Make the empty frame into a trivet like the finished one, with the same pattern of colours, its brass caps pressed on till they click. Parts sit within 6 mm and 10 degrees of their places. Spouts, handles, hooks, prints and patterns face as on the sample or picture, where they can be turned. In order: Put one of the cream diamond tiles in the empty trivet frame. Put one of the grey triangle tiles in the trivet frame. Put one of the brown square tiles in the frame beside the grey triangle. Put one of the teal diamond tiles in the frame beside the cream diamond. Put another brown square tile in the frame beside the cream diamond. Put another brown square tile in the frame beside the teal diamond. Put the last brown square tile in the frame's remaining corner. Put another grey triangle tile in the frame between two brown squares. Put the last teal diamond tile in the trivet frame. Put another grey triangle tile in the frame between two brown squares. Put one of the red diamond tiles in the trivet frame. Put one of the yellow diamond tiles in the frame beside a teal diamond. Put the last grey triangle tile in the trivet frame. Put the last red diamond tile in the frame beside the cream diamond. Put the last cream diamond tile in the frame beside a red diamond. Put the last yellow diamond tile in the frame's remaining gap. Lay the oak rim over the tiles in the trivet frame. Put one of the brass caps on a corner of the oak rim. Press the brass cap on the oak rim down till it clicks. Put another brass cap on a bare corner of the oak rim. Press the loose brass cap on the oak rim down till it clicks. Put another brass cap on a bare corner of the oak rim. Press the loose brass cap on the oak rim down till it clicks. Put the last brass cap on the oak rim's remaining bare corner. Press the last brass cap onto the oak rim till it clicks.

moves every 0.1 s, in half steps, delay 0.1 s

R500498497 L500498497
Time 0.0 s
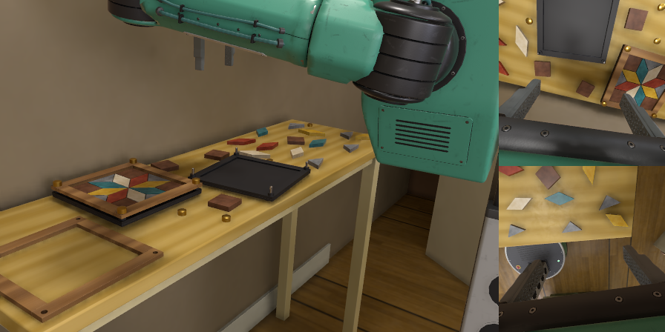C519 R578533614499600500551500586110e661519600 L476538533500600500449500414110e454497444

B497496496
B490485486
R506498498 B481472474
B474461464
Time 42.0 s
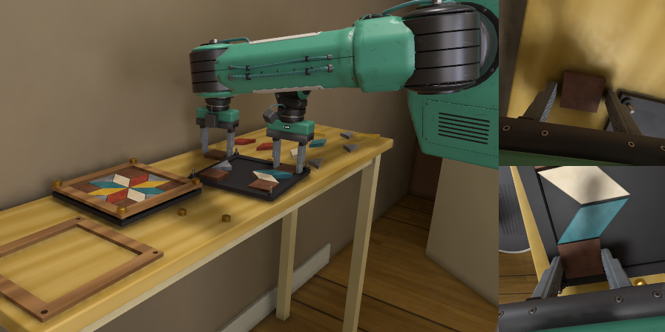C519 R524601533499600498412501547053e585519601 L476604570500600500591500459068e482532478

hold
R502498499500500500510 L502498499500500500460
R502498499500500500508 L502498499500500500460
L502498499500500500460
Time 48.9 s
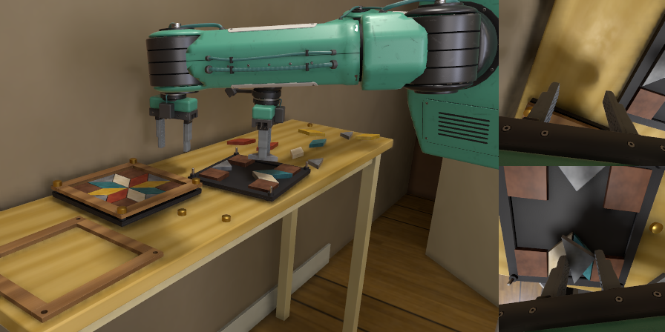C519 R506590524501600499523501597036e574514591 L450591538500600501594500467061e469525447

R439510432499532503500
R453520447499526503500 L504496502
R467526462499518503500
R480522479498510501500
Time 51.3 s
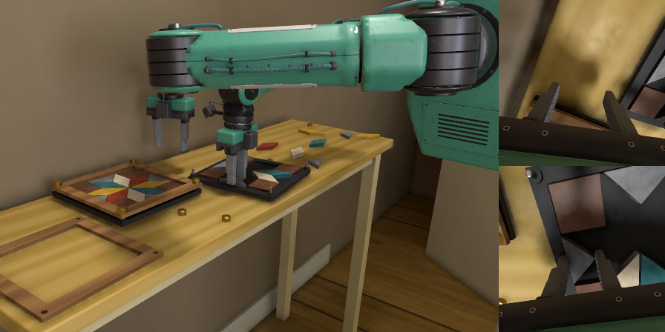C519 R492601509500600498547502588036e560523571 L449590537500600500595500467061e469525447

R503498501
R503498501500500500515 L503498501500500500491
hold
hold
hold
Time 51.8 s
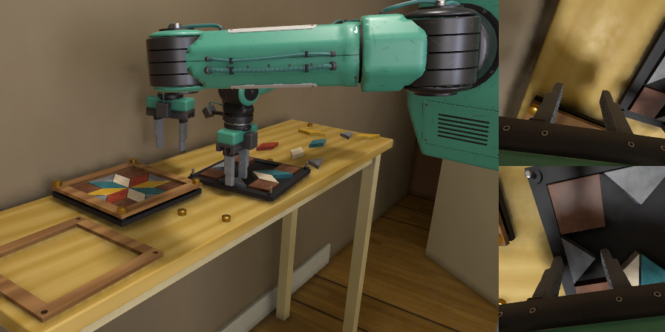C519 R492601509500600498547502588051e560523571 L449591538500600500595500467052e469525447

R503494501
R503480501
R504466502
R515456512501504502500
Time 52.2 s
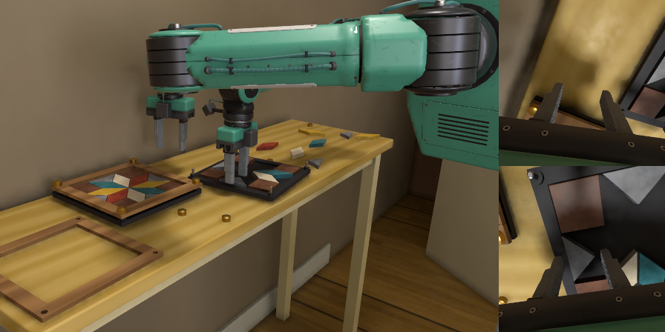C519 R492598510500600498547502588051e560521572 L449591538500600500595500467052e469525447

R528454525500510500500
R543468546500516500500e532476551
R554488560500520500500e544482562
R566498575500526500500
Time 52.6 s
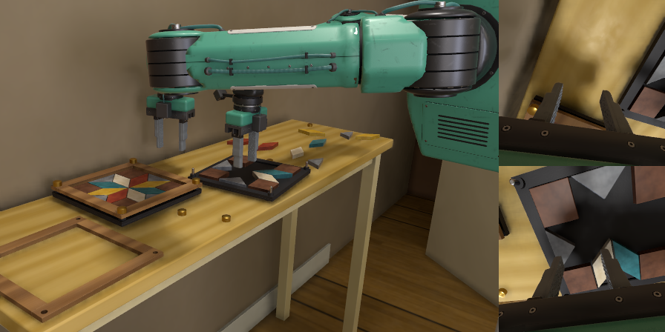C519 R498592516500600498555502584051e564517579 L449591538500600500595500467052e469525447

R574498581500528500500 L506496501
R578500583500528500500 L520500509
R576498584500530500500e578492572 L534500521502500499500
R576498584500530500500e582490567 L554500537
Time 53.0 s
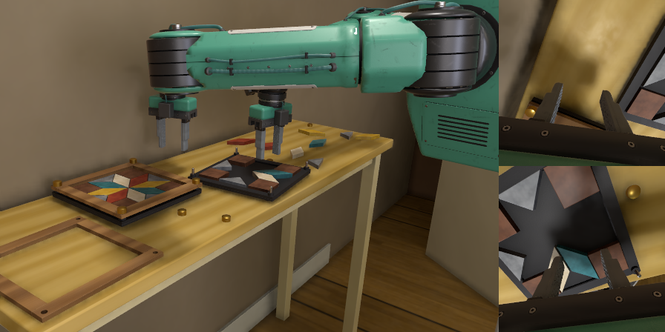C519 R513592534499600498570502571051e578515595 L451591539500600500595500467052e469525448

R576498584500530500500e586490562 L570500548503500501500
R576500584499528498500 L588502558504500500500
R576498584499528498500 L594502564
R575498583502530499500 L598500566503500498500
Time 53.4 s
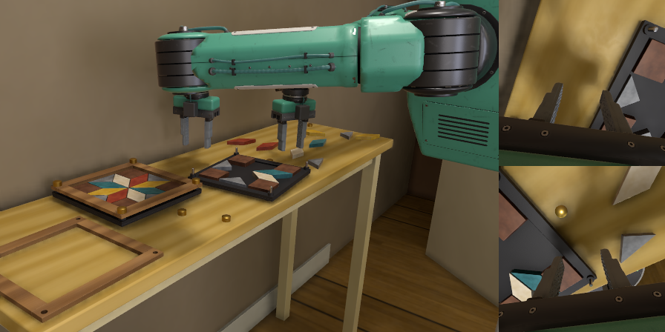C519 R528592552499600498584502554051e597513609 L466591550501600502595500468052e471526455

R575500583502530499500e595496539 L601502567503500498500
R575498583500530500500e599492535 L598500566504500500500e531504568
R575498583500530500500e603494530 L597500564504500500500
R575498583502528499500e602496524 L598498566504500500500
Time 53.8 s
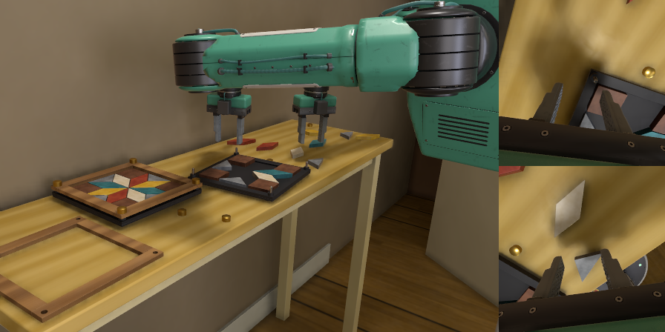C519 R544592570498600499594502534051e619512618 L487592564501600505595500468052e476528468

R574500581501528497500e600500517 L597502564503500498500
R574498581499530498500 L595496565503500498500
R574500581500530500500 L597498564504500500500
R574498581502528499500 L597498564504500500500
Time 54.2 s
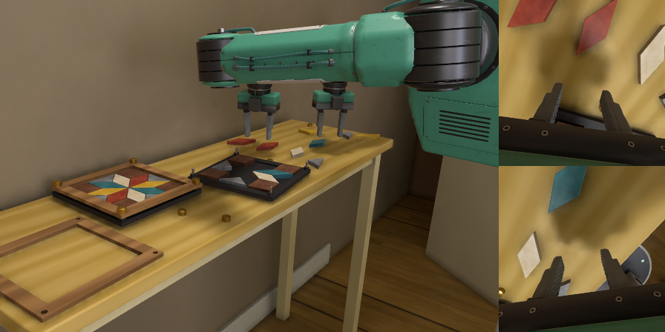C519 R559592588499600499599501513051e641511622 L507592579502600507595500468052e485528483

R574496581502528499500 L596496563506500499500
R573496579502530499500e585500489 L594496564
R573496579500530500500e583498486 L594498564504500500500
R571494580500530500500e579504483 L597498564503500498500
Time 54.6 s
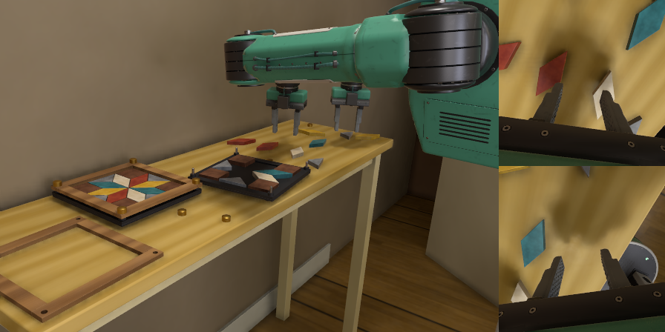C519 R577592608499600499599501489051e667512620 L530592595503599510595500468052e501530501

R571492580502528499500e571502482 L594496564506500499500
R568496571501526497500e558502483 L586498555
R557494561500522500500 L572500547504500500500
R541494543500516500500 L553508535
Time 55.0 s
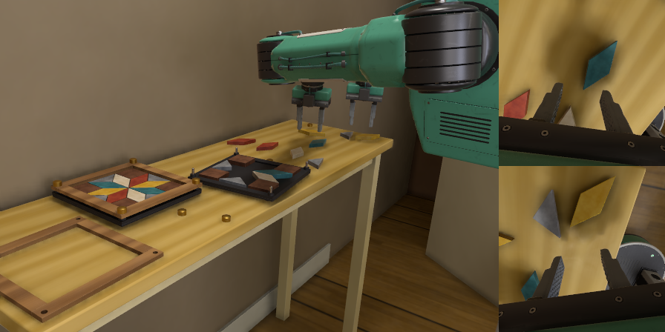C519 R589591623499600499596501472051e679512617 L547592607504599512595500468052e514530510

R527496528502512499500 L537518522
R513496513 L518514510
L506504501502500499500
hold
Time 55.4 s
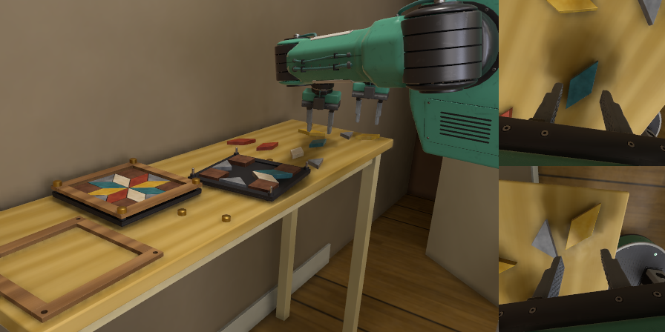C519 R594591629499600500594501465051e684513615 L553595612504599513595500468052e524531515

hold
R501498497
hold
R500498496 L500498496
R497498495 L499498494
hold
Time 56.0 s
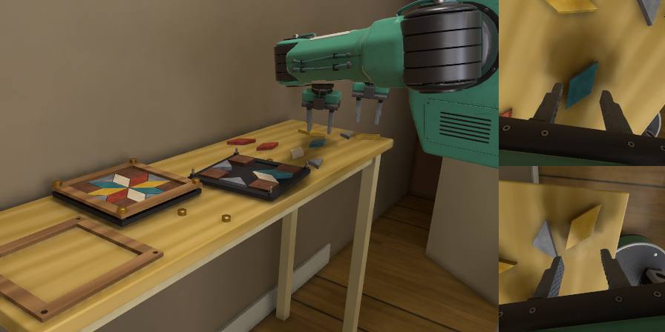C519 R594591629499600500594501465051e684513615 L553595611504599513595500468052e523531515

hold
hold
L500512496
L500528496
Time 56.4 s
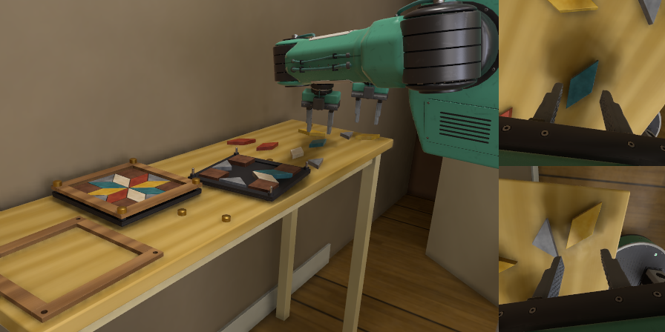C519 R594591629499600500594501465051e684513615 L553595611504599513595500468052e523532515

L500534496
L501526497
L501518497
L501512497
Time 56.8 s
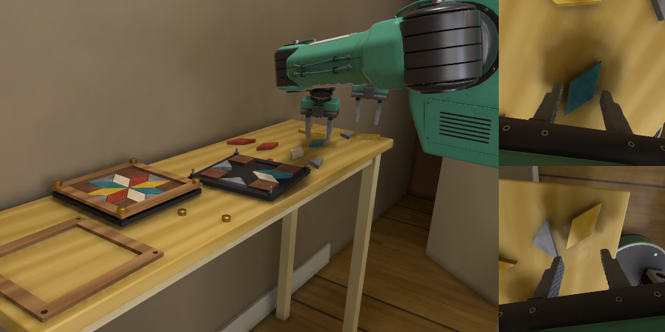C519 R594591629499600500594501465051e684513615 L553602611505599513595500468052e524535515

hold
hold
hold
L501498497500500500460
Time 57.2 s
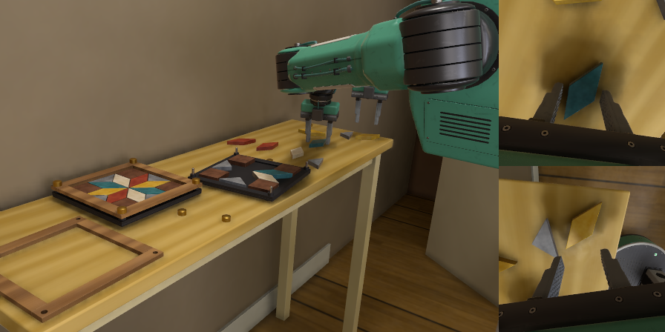C519 R594591629499600500594501465051e684513615 L553603611504599513595500468052e525536515

L501498497500500500460
L501498497500500500462
L500498496
R497500499 L500488496
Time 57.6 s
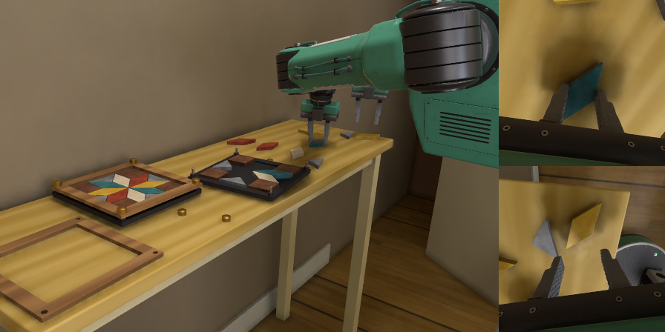C519 R594591629499600500594501465051e684513615 L553603611505599513595500468037e525536515

R490502504 L500474496
R483504511 L495458489500504500500
R475504516 L485450476500508500500
R468502520 L471448461500512500500
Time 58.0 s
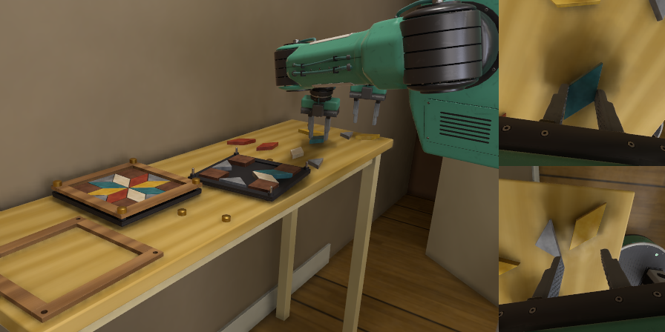C519 R592592630500600500594500465051e682513616 L553599610504599513594500467037e523533515

R463498523 L457448447500516500500
R463500523e454494513 L446458432500522500500
R466506521 L439474421499526498500
R473514517 L435490415499528498500
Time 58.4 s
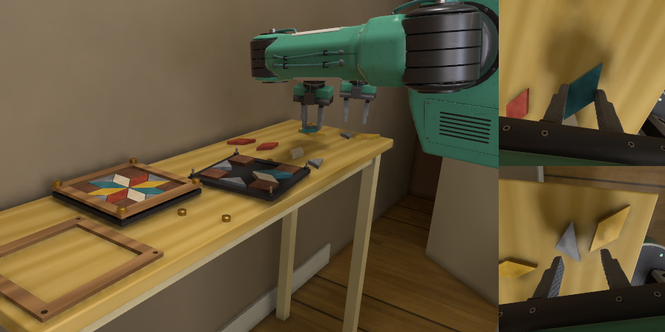C519 R585593635500600500594500465051e674513618 L545589600505599513590501456037e508528506

R481524512 L433496415499528498500
R490530506 L433498415498528501500
R497530502 L434498414498528501500
R501528497 L434498414500528500500
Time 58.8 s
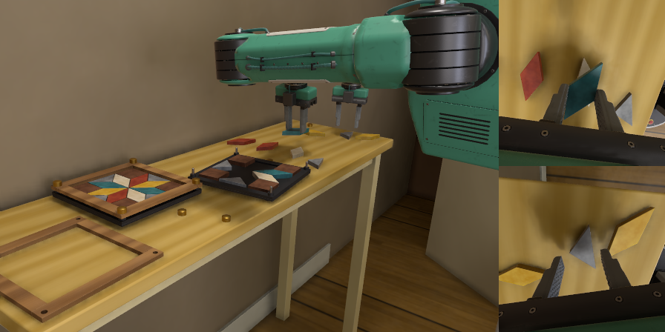C519 R580598639500600500594500465051e668514620 L531588583508599511579500439037e491528491

R501522497 L431498413499528498500
R501516497 L431500413499528498500
R501510497 L433500415500528500500
R502504499 L434498416500528500500
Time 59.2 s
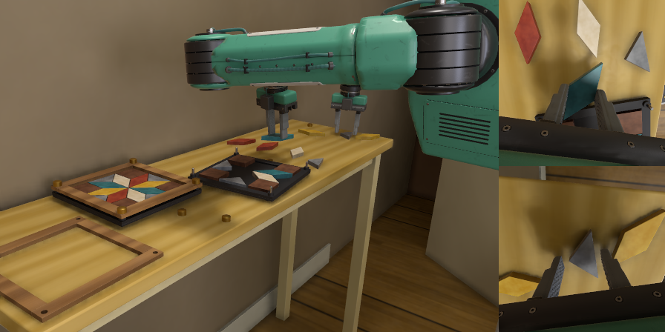C519 R580603638499600500594500465051e667516620 L516588565511599509565500424037e478528473

L434498416498528501500
L433498415498528501500
L433498415500528500500
L437506419499526498500
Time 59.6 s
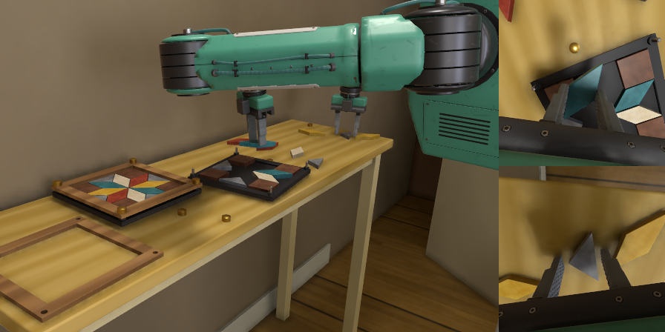C519 R580604639499600500594501465051e667516620 L502588548512599507548501412037e471527455

L445522428499524498500
L457532442500520500500
L469534458498514501500
L481524474498508501500
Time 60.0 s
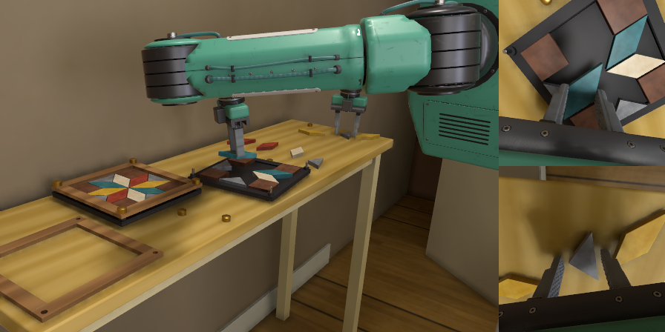C519 R580604639499600500594501465051e667516620 L490592533514599505531500405037e468529439

L493510488
hold
hold
L502506499
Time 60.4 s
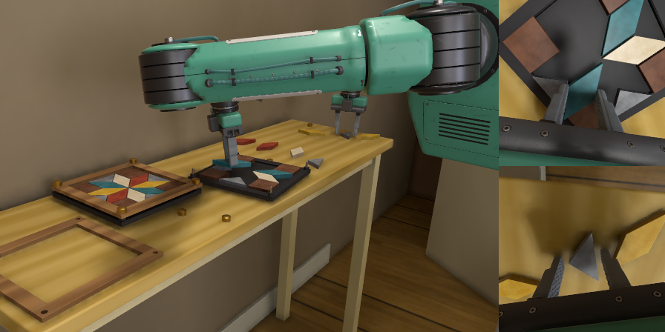C519 R580604639499600500594500465051e667516620 L488595530513599503528500404037e468530436

L500514500
L500514500
L499508498503498501500
L501506497
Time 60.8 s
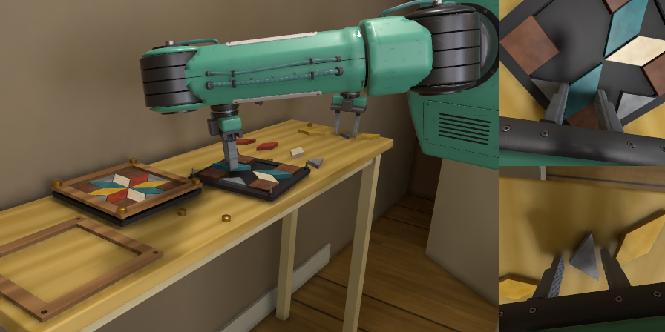C519 R580604639499600500594500465051e667516620 L488598530513599504528500404037e468531437

L502506496500500500500
L501504497
hold
hold
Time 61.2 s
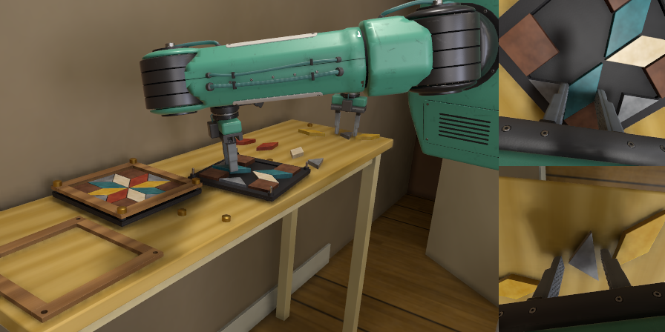C519 R580604639499600500594500465051e667516620 L488599530513599504528500404037e468532437

hold
R501498497500500500460 L501498497500500500515
R501498497500500500460
R501498497500500500460
hold
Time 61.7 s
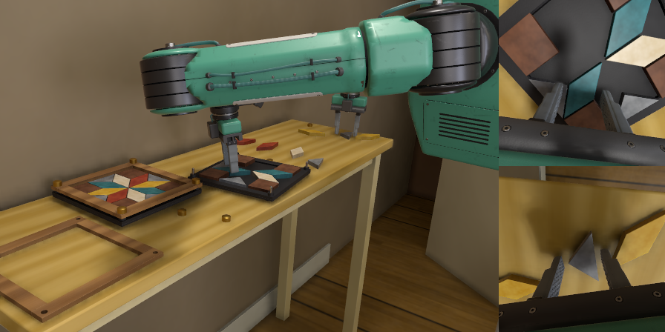C519 R580604639499600500594500465051e667516620 L488599530513599504528500404052e468532437

hold
R501496497500500500460
hold
hold
R501488497 L501490497
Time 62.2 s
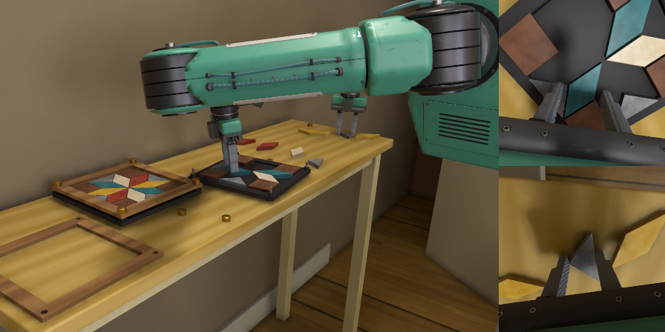C519 R580604639499600499594500465036e667516620 L488599530513599504528500404052e468532437

R501472497 L501474497
R494458490500498500500 L501462502
R483452477500492500500 L498462508501500502500
R472452459500484500500e479482504 L493474519501498502500
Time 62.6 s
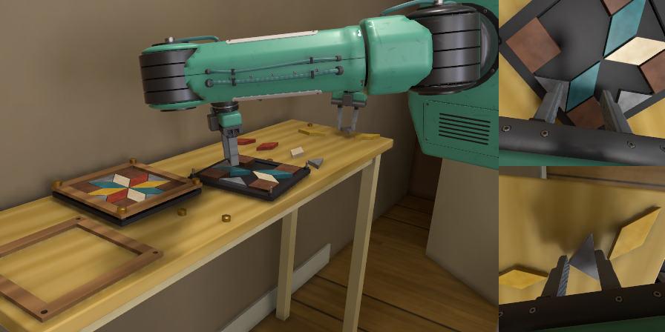C519 R579598638499600499594500466036e668515620 L488594531513599504529500404052e468530437

R458454444500476500500e468482506 L486488527499498503500
R445466428500468500500e453486508 L485496536498498504500
R439484418500464500500e441494508 L483500541499496506500
R436494413500464500500e432496507 L481498545499496506500
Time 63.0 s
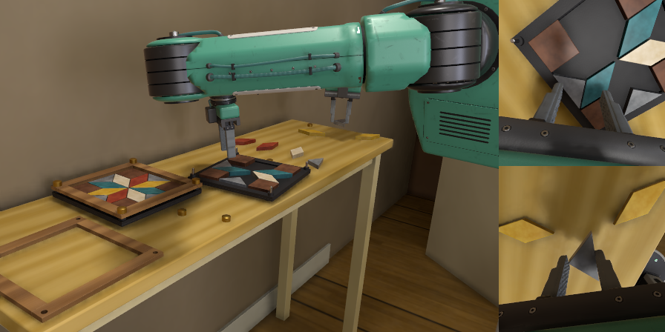C519 R570590625499600500599501485036e662512621 L485592538511599503530500405052e468528443

R437498410500462500500e426498506 L482500542499496506500e510496550
R434496409500462500500e422496504 L483496544499496506500
R435498411500462500500e416498501 L483496544499496506500
R435498411500462500500e415502496 L483500544499496506500
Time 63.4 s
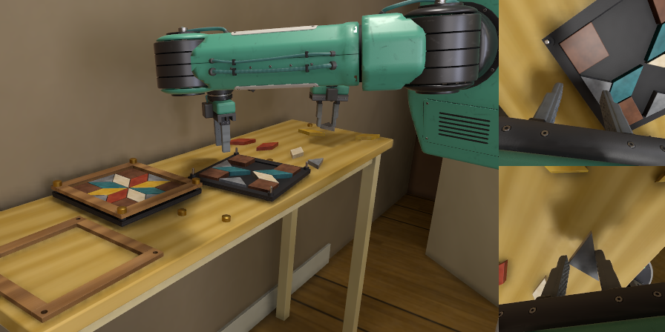C519 R556590606500600500599500513036e648510622 L481592547507600502533500406052e470527453

R435498411498462501500e416500494 L481498545500496507500
R437500410500462500500e410506488 L481498545
R433494412501462502500e404500482 L481490545500498504500
R437500410500462500500e406504478 L485496540499496506500
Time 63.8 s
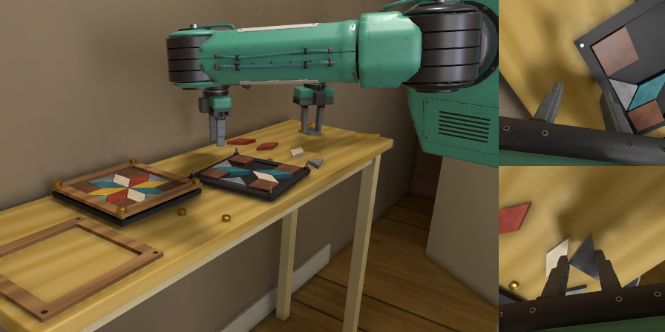C519 R542591588500600500591500540036e630510621 L477592558504600501535500406052e474525463

R435496411498462501500e405502472 L486490537499496506500
R435498411498462501500 L489494528
R435496411501462502500 L491496520499498503500
R435496411500462500500 L496494512
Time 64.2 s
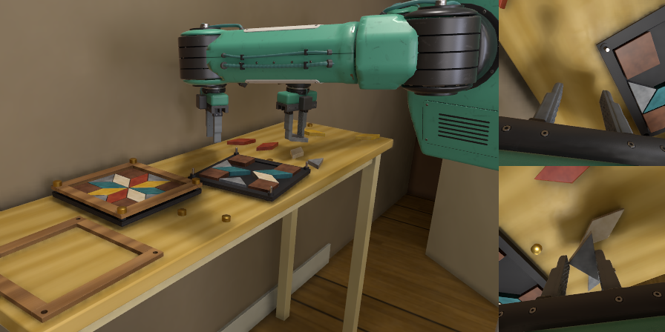C519 R529590569499600499577501564036e610511615 L474591565501600500537500407052e477525472

R437498410500462500500e408504451
R438504416498464501500
R446512425501468502500
R458520441501476502500
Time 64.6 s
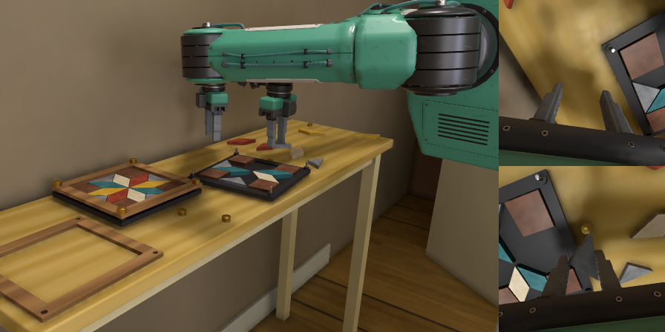C519 R515591551500600498557501582036e591512605 L473590566500600500538500407052e478525474

R472526459500482500500
R483524477498490501500
R494512490
hold
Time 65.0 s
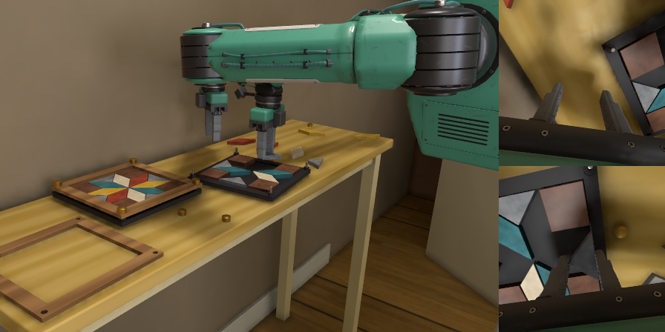C519 R510596543500600498547502588036e582516599 L473591566500600500538500407052e478525474

hold
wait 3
L503498501
hold
hold
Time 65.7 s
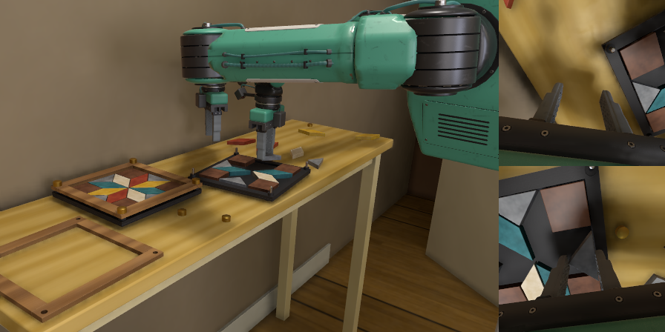C519 R510596543499600498547502588036e582517599 L473590566500600500538500407052e478525474

hold
R504506500500498500500
R504514500502496499500
R504516500e494504494
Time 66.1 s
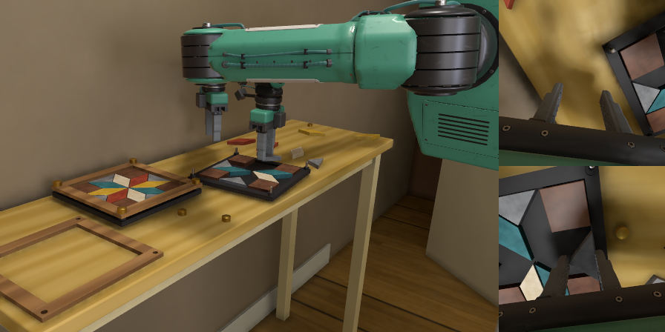C519 R510597543500600498546502589036e582517599 L473590566500600500538500407052e479525474

R502512499
R501512497
R502514499
L502498499
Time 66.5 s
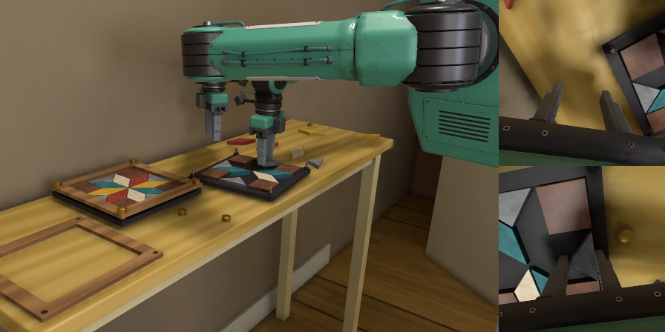C519 R510601543500600499546501589036e581518598 L473591566500600500538500407052e479524474

R503502501
hold
L502498499
hold
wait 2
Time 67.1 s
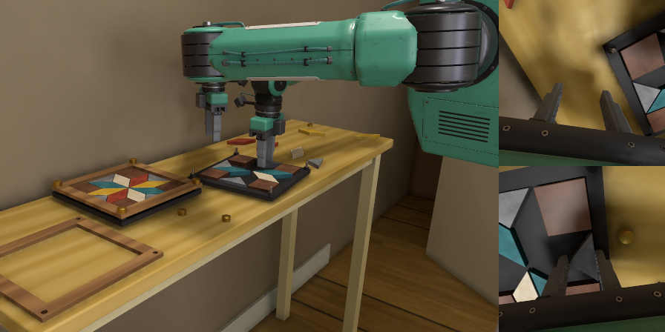C519 R510601543500600499546501589036e581519598 L473591566500600500538500407052e479524474

R503496501
hold
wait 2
R503498501500500500516
hold
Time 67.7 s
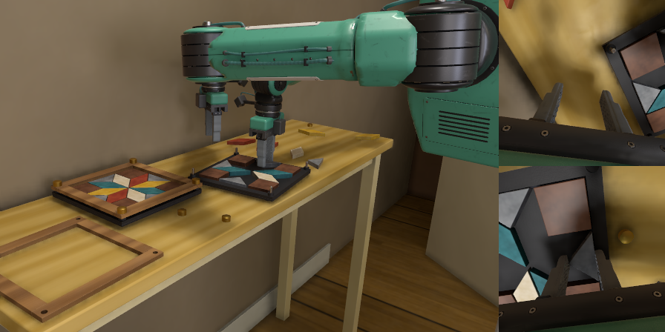C519 R510601543500600499546501589036e582518598 L473591566500600500538500407052e479524474

hold
hold
R502490499
R502474499
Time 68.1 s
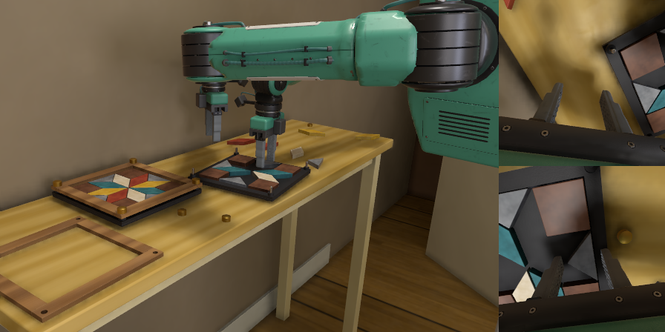C519 R510601543500600499546501589052e582518598 L473591566500600500538500407052e479524474

R506462506
R513456520500502500500
R521464541500504500500
R530480564500508500500
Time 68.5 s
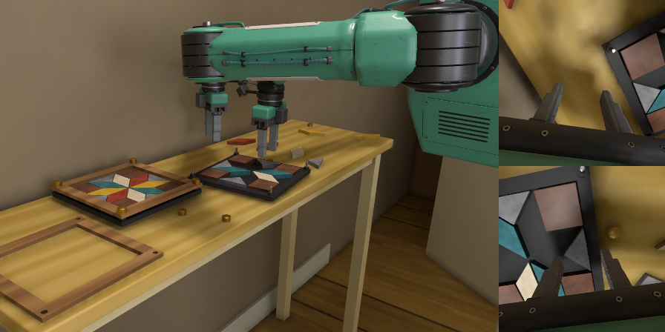C519 R511593546500600499547501588052e584515600 L473591566500600500538500407052e479524474

R538496580500510500500e558492539 Le503504505
R541498592500510500500e566490541
R543498596500510500500
R546498596500510500500
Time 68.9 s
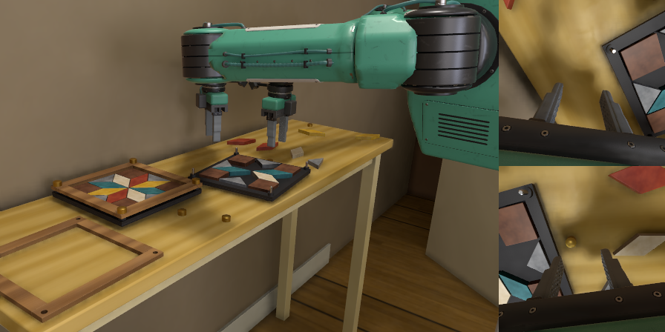C519 R519593564499600499553501585052e596512608 L473591566500600500538500407052e479525474

R545496599500510500500
R545498599500510500500e570498529
R545498599500512500500e564496524 L509500504
R544498597502512499500e559500519 L522500512
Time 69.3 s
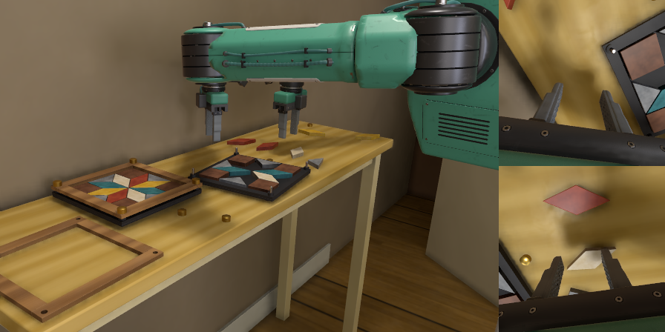C519 R528592585499600499559502581052e612512616 L473590567500600500538500407052e479525474

R546500596502512499500e557504516 L540504527
R544498597500510500500e553504514 L556502540
R544498597500510500500e554504511 L575506552
R544496597500510500500e547500508 L583502561
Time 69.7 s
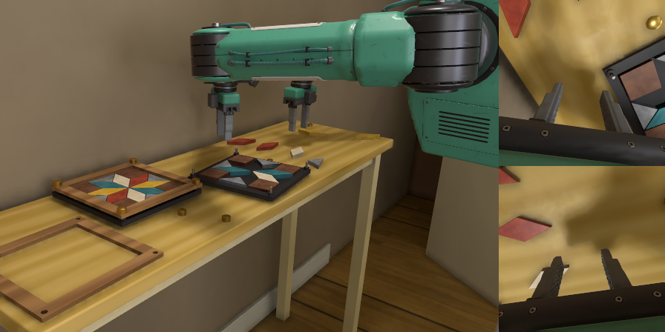C519 R538592609499600499566502575052e629512620 L485592575500600500538500407052e484525483

R546498596502512499500 L589502563
R543496596502512499500 L590496564
R542496589500510500500 L585496560
R536496581500508500500e520502502 L575498552
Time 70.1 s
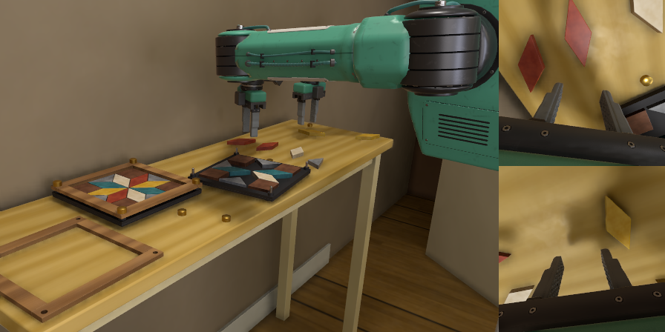C519 R546593628500600499571501570052e636513621 L501592588500600500538500407052e493527494

R528502563503508501500 L558504539
R519514542 L540516527
R513518525502502499500 L524518516
L510508505
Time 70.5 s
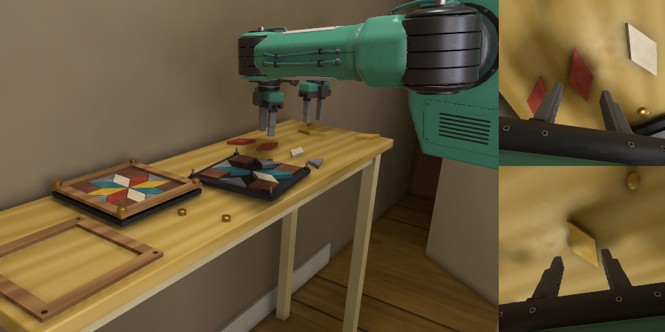C519 R551595641499600499574501567052e640514622 L512594596500600499538499407052e504528503

R500500500 L503500498
hold
hold
hold
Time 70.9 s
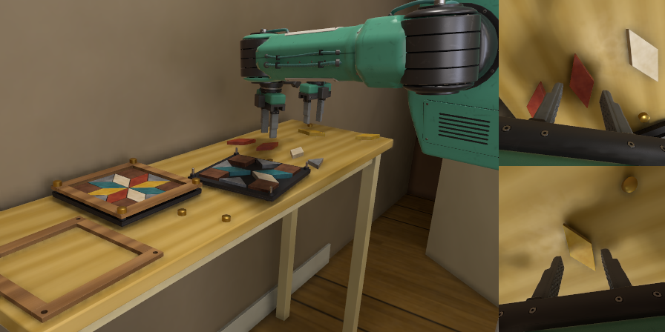C519 R552596642500600499574501567052e640514622 L513595597500600500538500407052e505528504

hold
R499498494 L500496496
hold
hold
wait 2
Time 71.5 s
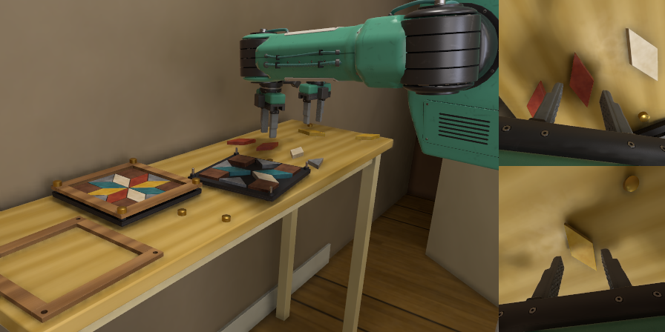C519 R551596641500600499574501567052e640514622 L513595597500600500538500407052e505528504

R501512497500502500500 L501514497501500502500
R501528497 L501530497
R501534497 L501536497
R499528498 L501528497
